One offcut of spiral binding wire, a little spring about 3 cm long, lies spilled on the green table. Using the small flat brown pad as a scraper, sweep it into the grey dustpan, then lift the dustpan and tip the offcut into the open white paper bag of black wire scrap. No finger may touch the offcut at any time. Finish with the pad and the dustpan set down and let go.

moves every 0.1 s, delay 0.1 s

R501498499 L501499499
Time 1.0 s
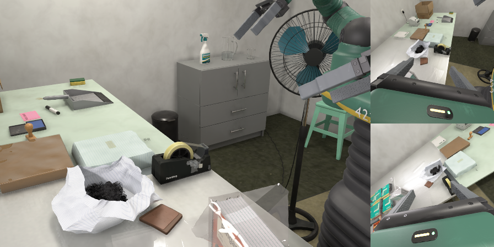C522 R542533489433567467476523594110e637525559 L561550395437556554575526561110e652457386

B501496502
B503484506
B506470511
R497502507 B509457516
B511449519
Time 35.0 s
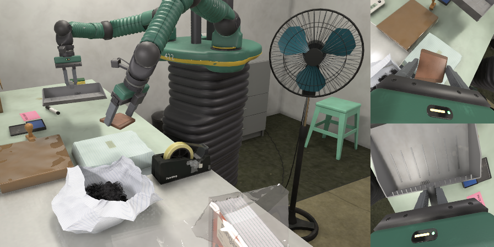C522 R372608601506599485407500463022e398550685 L444602497456584531559500581085e504506539

B517565499
B518566499
B518566499
B518566498
B517563499
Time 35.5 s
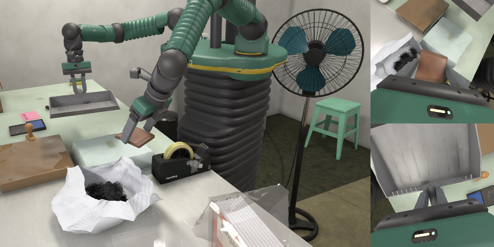C522 R391608569506599485407500464022e418550653 L463603465456584532559500581085e523506507

B516560499
B515556499
B514552499
B512547499
B511541499
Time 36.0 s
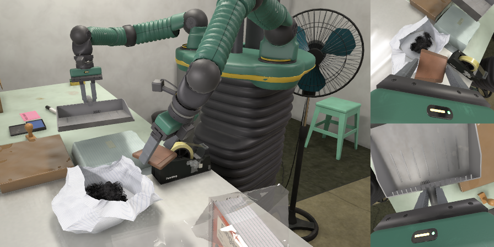C522 R409608541506599485407500464022e435550625 L480603436456584532559500580085e540506478

B510534499
B507527500
B505520500
B503512500
hold
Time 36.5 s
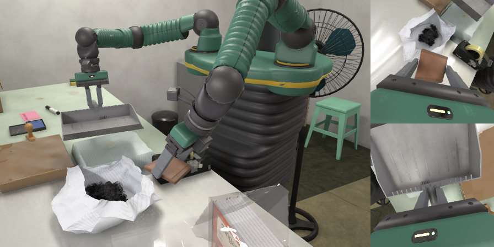C522 R417608527505599485407500464022e445550610 L488603422456584532560500580085e549506462

hold
hold
hold
hold
hold
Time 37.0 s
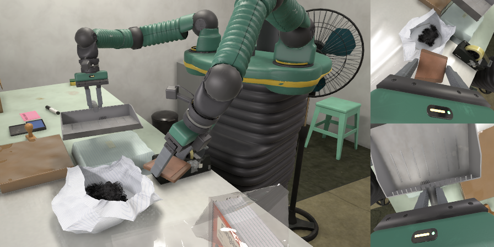C522 R416608528506599485407500464022e446550609 L488602423457584532559500580085e549506462

hold
hold
hold
hold
R500499494500500500500
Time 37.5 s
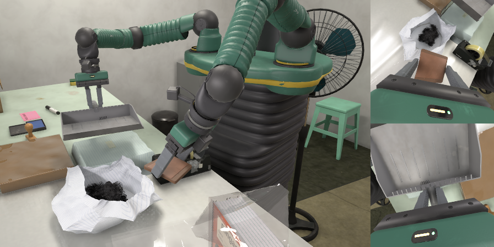C522 R417608528506599485407500464022e446550609 L488603423456584532559500580085e550506461

R499500487501500501500
R498502478504500502500
R498502472505500502500
R500499474507500503500
R501494481508500504500
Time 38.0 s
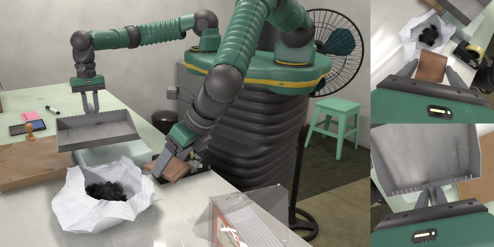C522 R415610518504600493407501465022e443548597 L488603423456584532559500580085e550506461

R503490489508500504500
R504488494508500503500
R503489497506500502500
R502490498504500502500
R502491498504500502500
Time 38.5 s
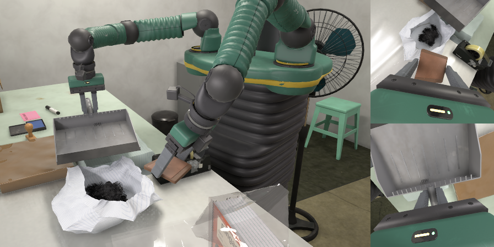C522 R416607513497600508406500465022e442541583 L488603423456584532559500580085e550506461

R502491498503500501500
R502492499503500501500
R502491499503500501500
R503489498505500502500e502487484
R504487496506500502500e504483478 Le500503499
